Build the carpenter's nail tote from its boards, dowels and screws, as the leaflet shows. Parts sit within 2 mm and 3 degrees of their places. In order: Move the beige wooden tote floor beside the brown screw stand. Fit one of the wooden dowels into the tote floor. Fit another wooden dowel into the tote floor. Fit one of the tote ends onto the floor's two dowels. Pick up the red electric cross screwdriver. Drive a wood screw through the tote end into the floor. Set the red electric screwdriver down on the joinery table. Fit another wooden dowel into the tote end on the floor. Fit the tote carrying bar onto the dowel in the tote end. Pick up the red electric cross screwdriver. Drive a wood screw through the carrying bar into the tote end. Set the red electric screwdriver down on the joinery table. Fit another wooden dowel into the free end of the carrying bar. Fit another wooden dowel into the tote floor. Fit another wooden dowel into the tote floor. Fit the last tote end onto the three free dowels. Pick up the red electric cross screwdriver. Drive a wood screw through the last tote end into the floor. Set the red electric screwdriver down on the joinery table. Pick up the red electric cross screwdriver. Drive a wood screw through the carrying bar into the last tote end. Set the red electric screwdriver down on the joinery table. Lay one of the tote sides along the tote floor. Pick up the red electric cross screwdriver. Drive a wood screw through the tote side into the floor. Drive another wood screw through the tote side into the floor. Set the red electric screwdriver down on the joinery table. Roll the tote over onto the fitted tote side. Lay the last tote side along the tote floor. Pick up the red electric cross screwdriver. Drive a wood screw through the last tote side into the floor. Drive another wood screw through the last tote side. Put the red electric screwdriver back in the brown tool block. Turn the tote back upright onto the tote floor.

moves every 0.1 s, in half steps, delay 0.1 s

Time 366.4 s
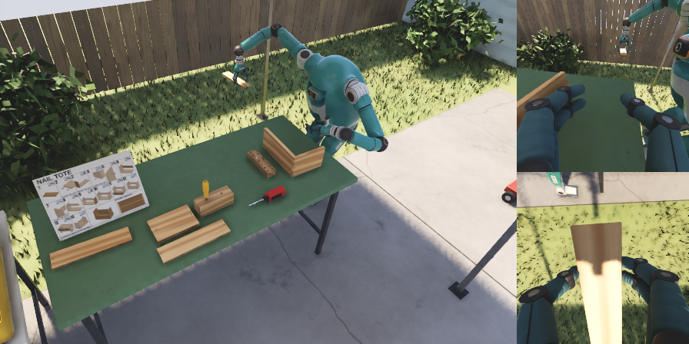C542 R482818837509599487418500443053t500461645i512530646m488531646e542726859 L589783661431526568571504570050t500534646i512467647m488467647e691802645

B514538500
B514537500
B514536500
B513534500
B512532500
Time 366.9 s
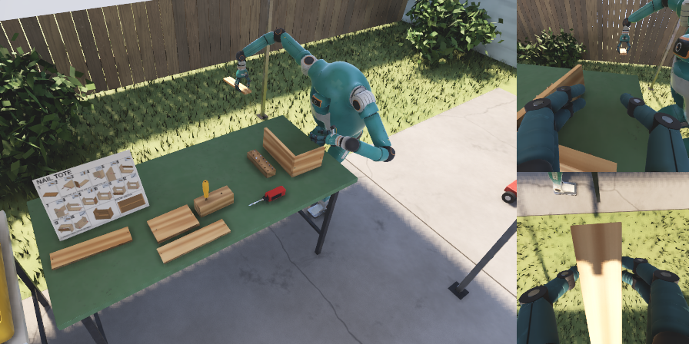C542 R486817816509599487417500444053t500461645i512530646m488531646e546726838 L593783640431526568571504570050t500534646i512467647m488467647e695802624

B511529499
B510527499
B509524500
B509522500
B507519500
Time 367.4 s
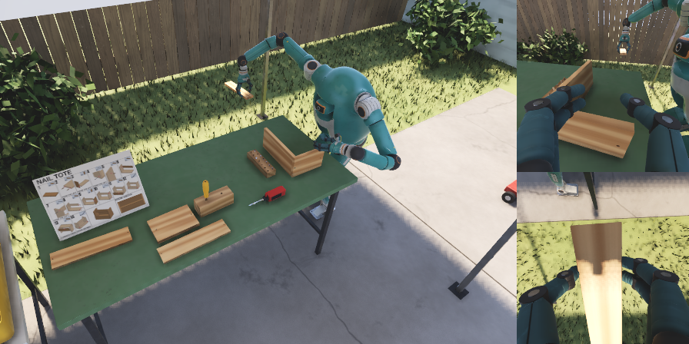C542 R489817800509599487417500444053t500461645i512530646m488531646e549726824 L596783625432526568571504570050t500534646i512467647m488467647e698802609

B506515500
B504511500
B503508500
B502505500
hold
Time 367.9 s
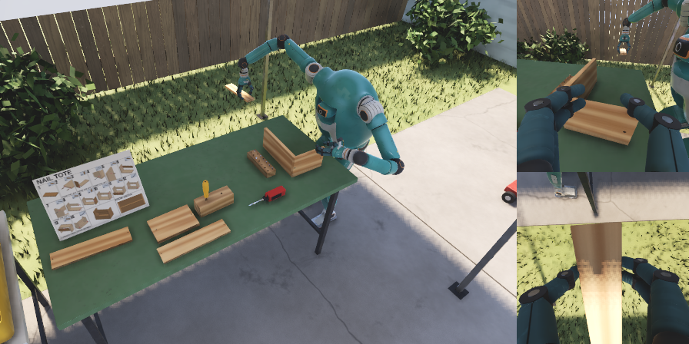C542 R490818793509599487417500444053t500461645i512530646m488531646e550726818 L597783618432526568571504570050t500534646i512467647m488467647e699802603

hold
hold
L499500494500504500500
L498508486500508500500
L496534485500508500500
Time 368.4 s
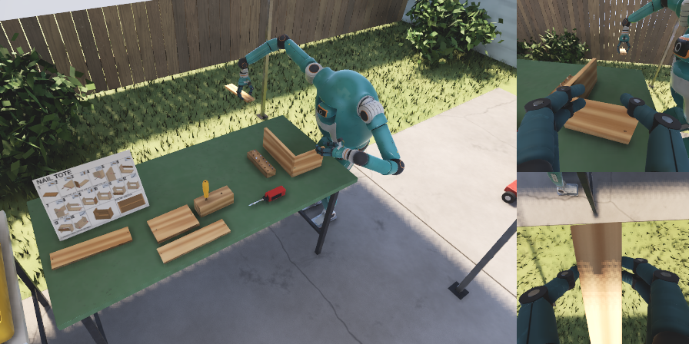C542 R490818793509599487417500444053t500461645i512530646m488531646e550726818 L597783617433526570573504568050t500534646i512467647m488467647e697802602

L496564489500506500500
L497582493500506500500
L499590494
L499590494500502500500
L499582496500504500500
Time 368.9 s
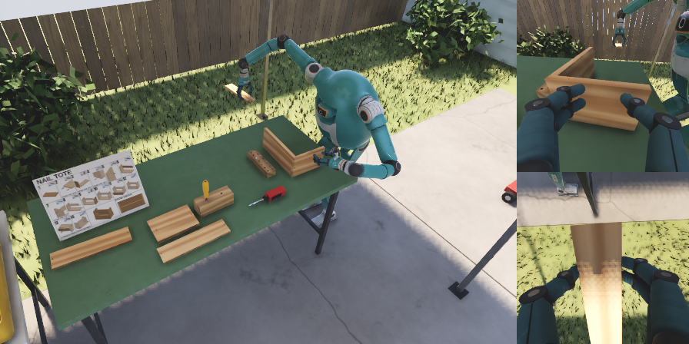C542 R490818793509599487417500444053t500461645i512530646m488531646e550726818 L597802614437525573576504565050t500534646i512467647m488467647e696808608

L499564496
L498542498
L500522498498500498500
hold
hold
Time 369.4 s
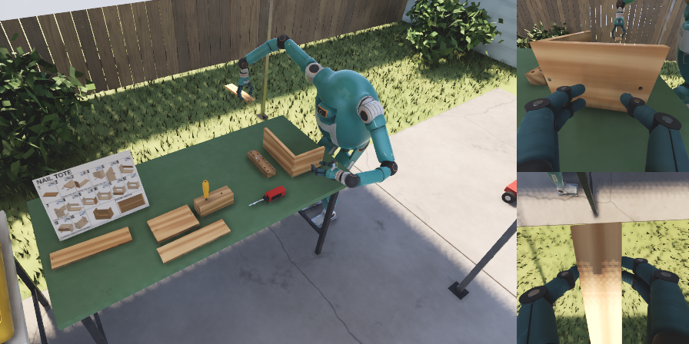C542 R490818793509599487417500444053t500461645i512530646m488531646e550726818 L596815613438525574577504563050t500534646i512467647m488467647e695810610

hold
hold
L492500511
L484502522
L481504527
L484504524
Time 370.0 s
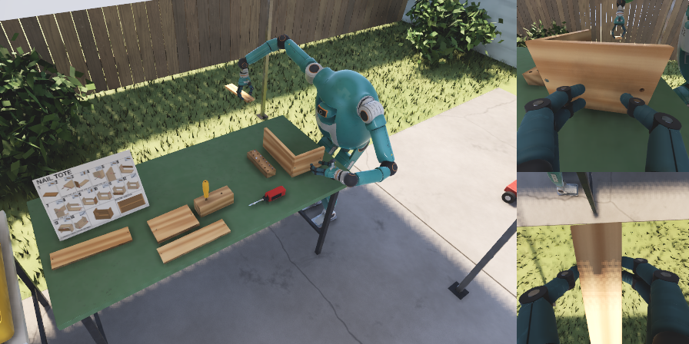C542 R490818793509599487417500444053t500461645i512530646m488531646e550726818 L594815616438526574577504563050t500534646i512467647m488467647e694812611

L491502515
L497500506500498500500
L500500500
hold
hold
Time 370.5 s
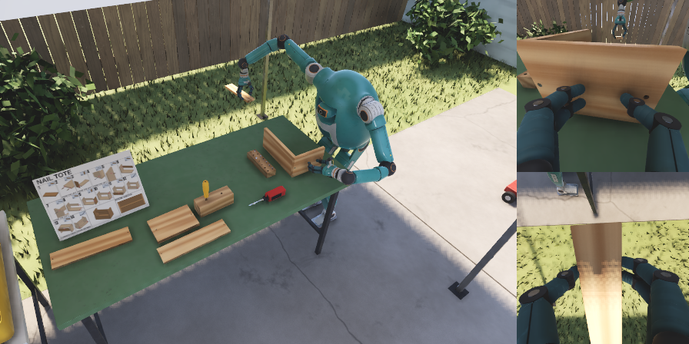C542 R490818793509599487417500444053t500461645i512530646m488531646e550726818 L593815619438526574577504564050t500534646i512467647m488467647e693812612

hold
R505494481
R511486457
R518478432502500502500
R523474415502502502500
R527470403
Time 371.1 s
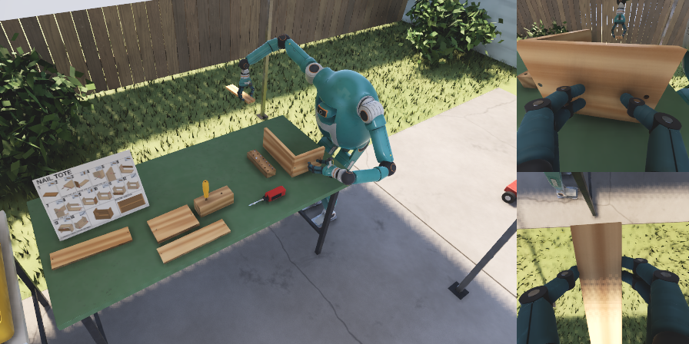C542 R493814782508599488417500444053t500461645i512530646m488531646e551725818 L593815619438526574577504564050t500534646i512467647m488467647e693812612

R527470399
R528470397502502502500
R530470398
R532472398
R536474399
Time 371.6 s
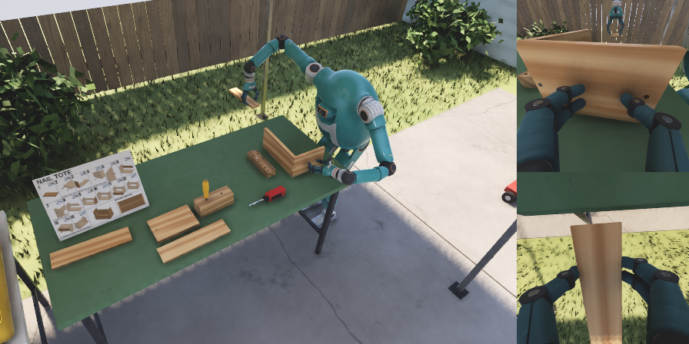C542 R502806755507599489416499445053t500461645i512530646m488531646e545726814 L593815619438526574577504564050t500534646i512467647m488467647e693812612

R537478401502502502500
R543480402
R547482403e457504454
R551486403502502500500
R555488404
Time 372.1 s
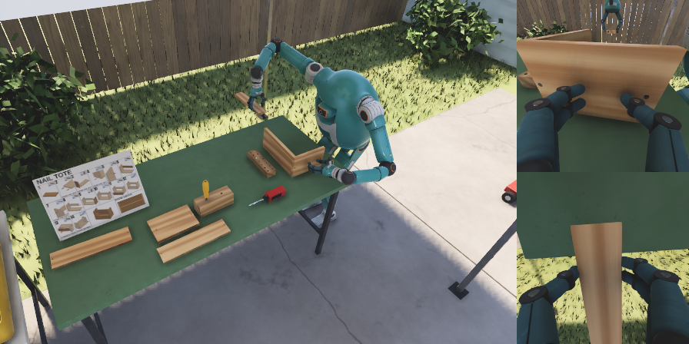C542 R513801729506599490416499446053t500461645i512530646m488531646e534728802 L593816619438526574577504564050t500534646i512467647m488467647e693812612

R558490408
R560492411500502502500
R562494411e457506418
R564496411502502502500e460500412
R567500414e464504403
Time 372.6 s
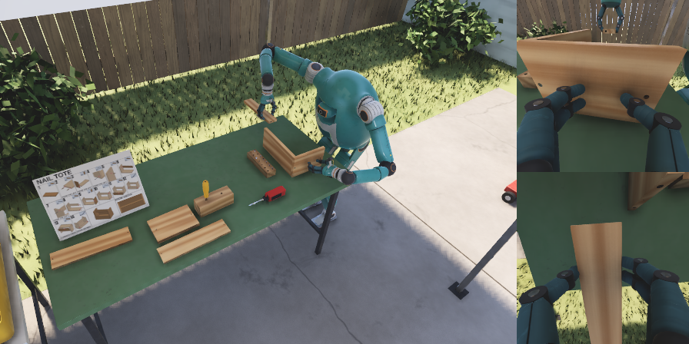C542 R530799705504599490415499447053t500461645i512530646m488531646e522730782 L593816619438526574577504564050t500534646i512467647m488467647e693812612

R571502417e471506398
R576508422502502500500e475510396
R576504422e486502390 L500496500
R580512426
R581512429502500502500
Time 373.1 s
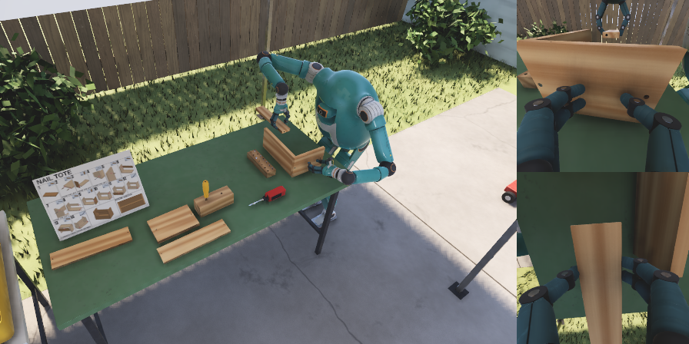C542 R550801683503600491415498448053t500461645i512530646m488531646e517732753 L593815619438526574577504564050t500534646i512467647m488467647e693812612

R585516431502502502500
R585516431
R582514433e529506391
R578514436502500500500e536504397
R573516441502500502500e540506405
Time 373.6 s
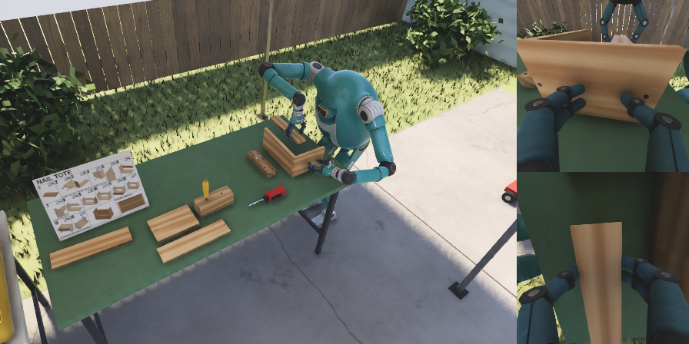C542 R573805665502600492414498449053t500461645i512530646m488531646e524735722 L593816619438526574577504564050t500534646i512467647m488467647e693812612

R554524456
R531530473
R515534486
R505532493
R500520498
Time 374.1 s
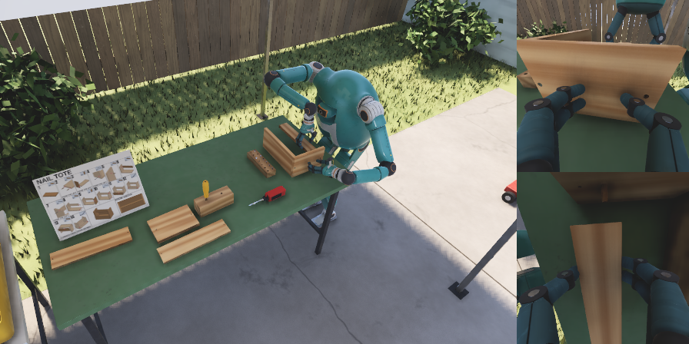C542 R583812656501600493414497449053t500461645i512530646m488531646e529740711 L593816619438526574577504564050t500534646i512467647m488467647e693812612

R500506500
hold
Rt500543485i500459482
R500500498
R505500493502502500500
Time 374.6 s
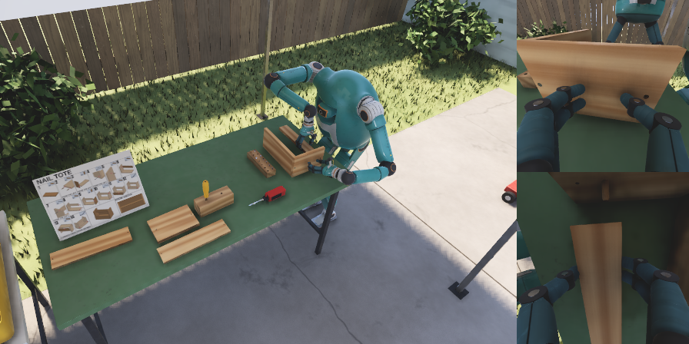C542 R583814656501600493414497449053t500461645i512530646m488531646e529741711 L593816619438526574577504564050t500534646i512467647m488467647e694812612

R509498485
R511498482504502503500
R511498482
hold
R503498496
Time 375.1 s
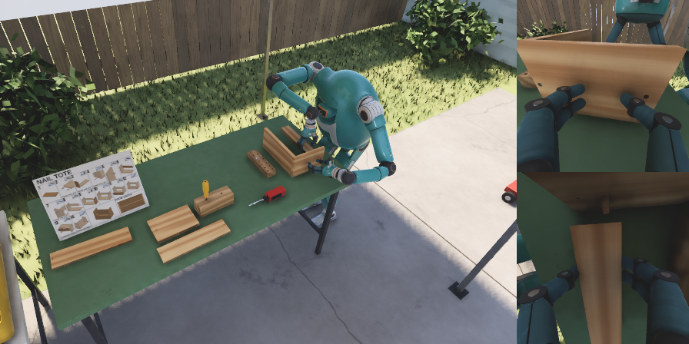C542 R586814652500600494413497450053t500461645i512530646m488531646e532741706 L593816619438526574577504564050t500534646i512467647m488467647e694812612

hold
hold
R500496500
R502494502
hold
R502498502502498500500
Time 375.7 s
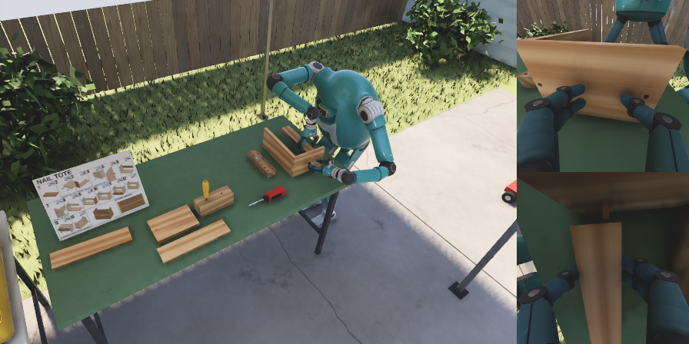C542 R586814652500600494413497450053t500461645i512530646m488531646e532741706 L593816619438526574577504564050t500534646i512467647m488467647e693812612

R500500500
hold
hold
hold
R502500500500500502500 L500500502
R502502498 L497500504
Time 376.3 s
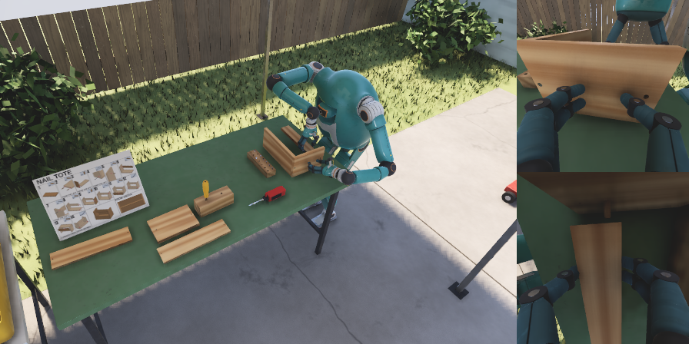C542 R586814652500600494414497449053t500461645i512530646m488531646e533741706 L593816619438526574577504564050t500534646i512467647m488467647e694812612

R503502496
R501500494 L497500504
R501500496 L497500504
R503500496 L497500504
L497500504
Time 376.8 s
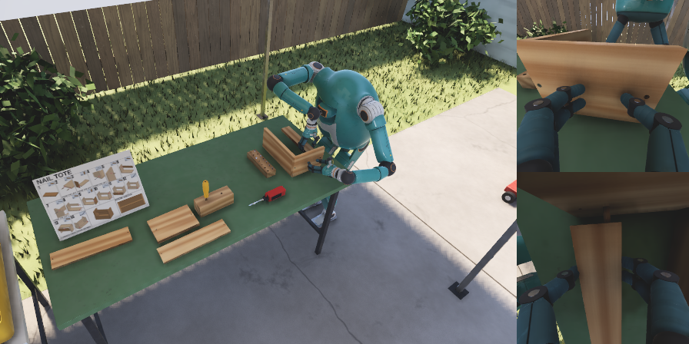C542 R586814651500600494414497449053t500461645i512530646m488531646e533741705 L592816620438526574577504564050t500534646i512467647m488467647e693812612

R502498498
hold
R503498496
R503500492
R506500491
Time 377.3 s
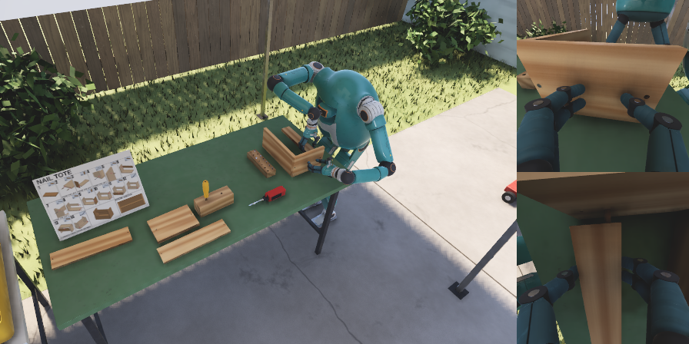C542 R587814651499600494414497449053t500460645i512530646m488531646e534741704 L592816620438526574577504564050t500534646i512467647m488467647e693812612

R506500491
R506500491
R506500491
hold
hold
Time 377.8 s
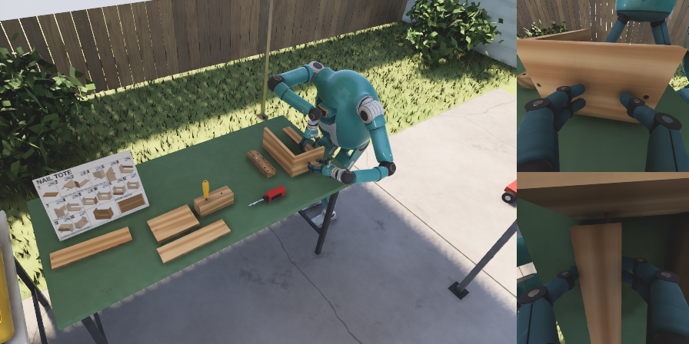C542 R587814650499600495414497450053t500460645i512530646m488531646e535741703 L592816619438526574577504563049t500533645i512467647m488467647e693812612

hold
R502500498500500500500 L500500498t500502501
R500498500 L503500494t500503501
L503500494
L503500496
Lt500499500
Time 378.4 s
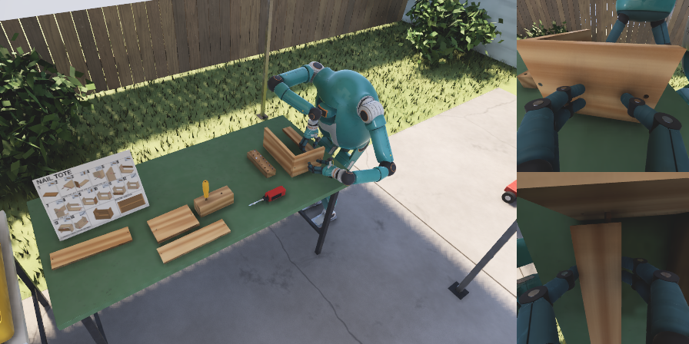C542 R588814650499600494413497450053t500460645i512530646m488531646e534741704 L593816619438526574577504564051t500535646i512467647m488467647e693812612

hold
R500500500t500534491i500469489m500476492
Rt500512499i500489498m500492499
Rt500499500i500501500m500501500
Rt500498500i500502500m500502500
Rt500498500i500503500m500503500
Rt500497500i500503500m500504500
Rt500489500i500516500m500515500
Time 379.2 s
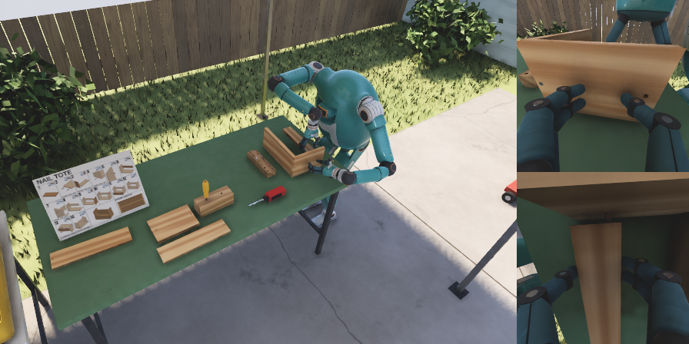C542 R588814650499600494414497450060t500457645i512533646m488534646e535741703 L593816618438526574577504564050t500534646i512467647m488467647e694812612

Rt500487500i500517500m500516500
Rt500493500i500514500
Rt500499500
Rt500503500
Rt500502500
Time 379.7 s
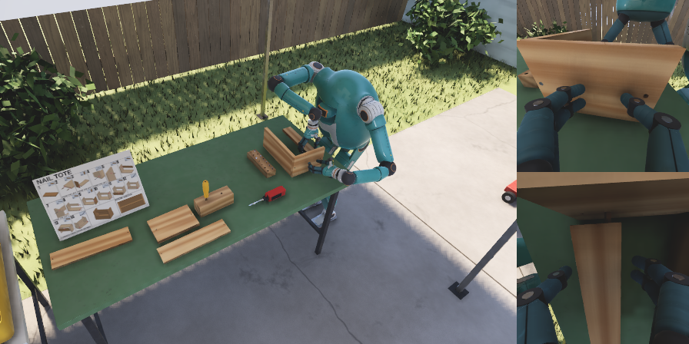C542 R588814650499600495414497450085t500448645i512550646m488550646e535741703 L593816618438526574577504564050t500534646i512467647m488467647e694812612

Rm500501500
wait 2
R500480500t500509500i500491500m500491500
R498458502t500512500i500487500m500488500
R495440505496500497500t500511500i500487500m500488500e491458519
R490430512493500495500t500507500i500489500m500489500e482456533
R480420525487500492500t500504500i500495500m500495500
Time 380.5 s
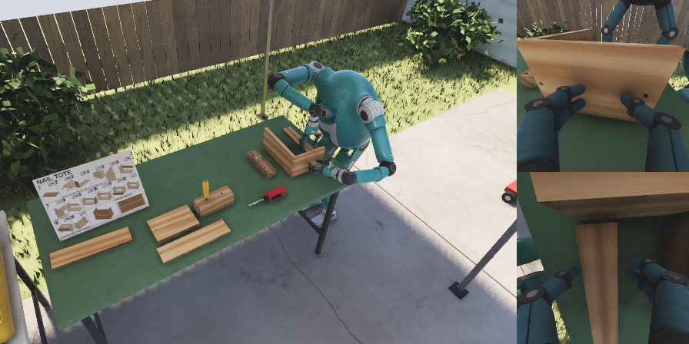C542 R587804651500600493413497450062t500459645i512538646m488539647e532734707 L593816618438526574577504564050t500534646i512467647m488467647e694812612

R470412535482500489500t500504500i500496500m500496500
R464408543478500486500t500505500m500498500
R464408543478500486500t500507499i500494499m500494499
R466408543478498486500t500502500i500499500m500499500
R466410543478498486500
